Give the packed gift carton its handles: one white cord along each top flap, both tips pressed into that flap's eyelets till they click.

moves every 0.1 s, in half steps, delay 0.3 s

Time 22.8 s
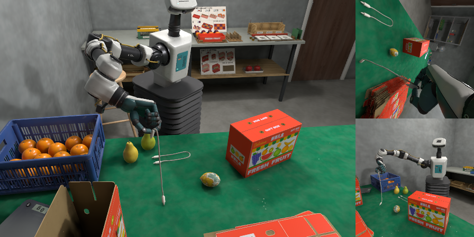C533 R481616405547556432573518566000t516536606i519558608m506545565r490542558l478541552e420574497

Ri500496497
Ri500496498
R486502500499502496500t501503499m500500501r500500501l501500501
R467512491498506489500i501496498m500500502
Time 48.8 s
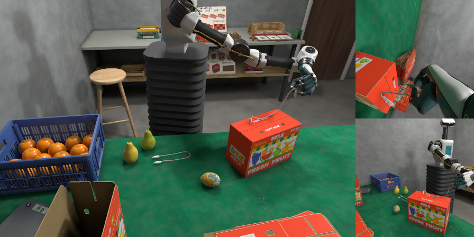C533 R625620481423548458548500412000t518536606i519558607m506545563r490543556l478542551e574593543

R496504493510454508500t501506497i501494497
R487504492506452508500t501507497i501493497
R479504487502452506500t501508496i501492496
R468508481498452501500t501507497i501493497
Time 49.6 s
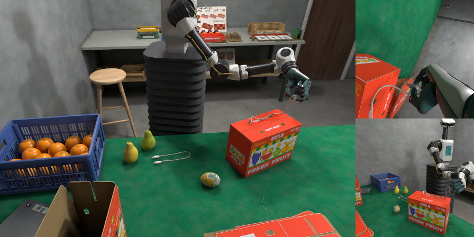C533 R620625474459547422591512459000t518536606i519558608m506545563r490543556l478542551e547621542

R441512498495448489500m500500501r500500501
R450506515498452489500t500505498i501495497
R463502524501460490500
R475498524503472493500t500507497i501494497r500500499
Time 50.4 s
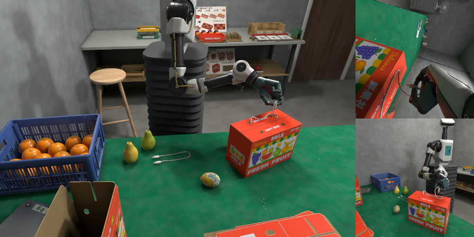C533 R604630474517545412598500519000t518537606i519558608m506545563r490543556l478541551e500630525

Rm500500501r500500501
hold
Rl500500501
Rt500504498i500496498
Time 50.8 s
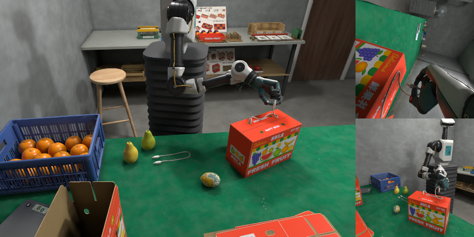C533 R604630475518545413598500520000t517536606i519558608m506545563r490543556l478542551e499630525

hold
hold
Ri501496498l500500499
hold
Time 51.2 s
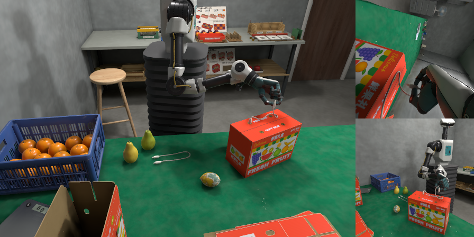C533 R604630475518545413598500520000t517536606i518558608m506545563r490543557l478542552e499630525

R503498501
hold
hold
hold
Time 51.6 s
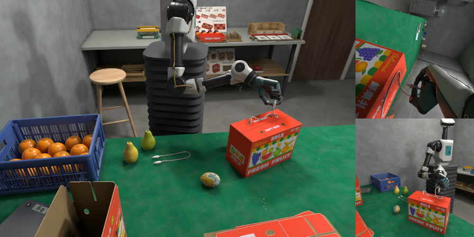C533 R604630475518545413598500520000t517536606i519558608m506545563r490543557l478542551e499630525

R501510502501500497500
R502524499501500494500
R502534499503500493500
R502536499503500493500
R502526499
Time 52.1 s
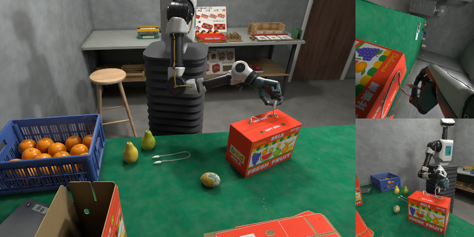C533 R604632474518546413598499520000t517536606i519558608m506545563r490543557l478542551e498630525

R501512502
hold
R499498506
R497496509
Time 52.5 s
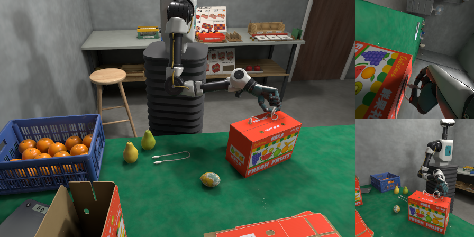C533 R605638474520546414598495519000t517536606i519558608m506545563r490543557l478542551e497630526

R494496513
R493498514
R491498516
R493498512
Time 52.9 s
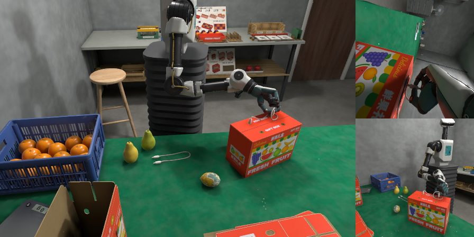C533 R604639475520546414598495520000t517536606i519558608m506545563r490543557l478542551e496631528

R497496509
R503496501
R506498494
R506498491
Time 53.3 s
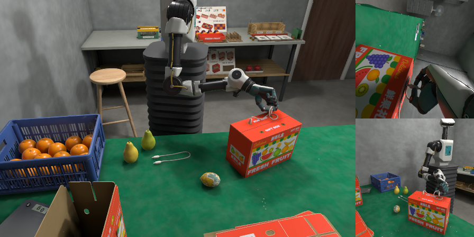C533 R603639477520546414598495520000t517536606i519558608m506545563r490543557l478542551e494631529

R506496494
hold
R501498502
R499502503
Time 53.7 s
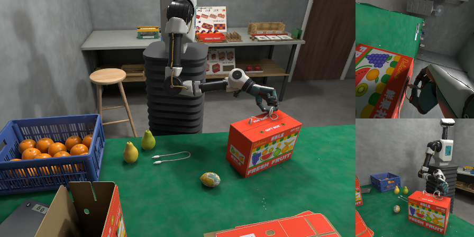C533 R603639476520546414598495520000t517536606i519558608m506545563r490543557l478542551e495631528

R499504503
R499504503
R501504502
hold
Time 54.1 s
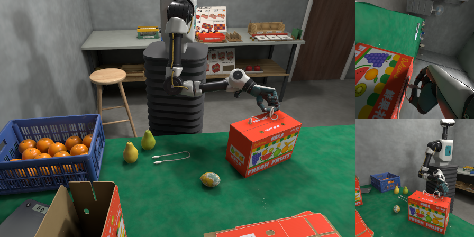C533 R604639475520546414598495520000t517536606i519558608m506545563r490543557l478542551e495631528

Rt502505498m500500499r500500499
Rt502506497i501494497
Rt502507496i501493496
Rt502510495i502491495
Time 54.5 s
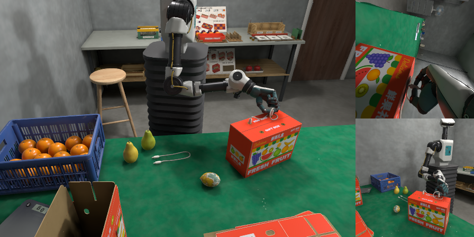C533 R604640476520546413598495520000t517536606i519558608m506545563r490543557l478542551e495631528

R499502503t503515491i503486491m500500501l501500501
R499506503t503518489i503484489
R501510502l501500500
R501510502
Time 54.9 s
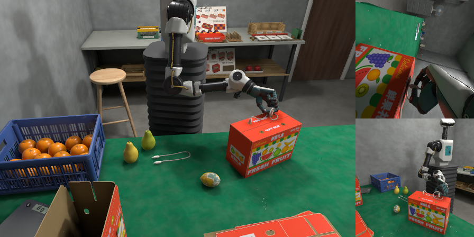C533 R604640475520546414598495520000t517537606i519558608m506545563r490543556l478542551e495631528

R501508502i503483489m500500499
hold
hold
hold
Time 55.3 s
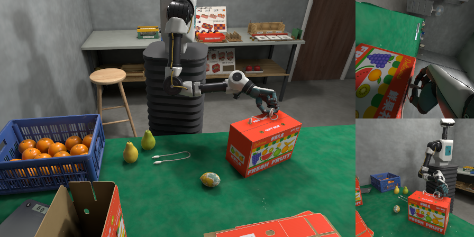C533 R604641476520546413598494520000t517537605i519558608m506545563r490543556l479542551e495631528

hold
R498508501
R497514499
R497516499501500502500
R499518498
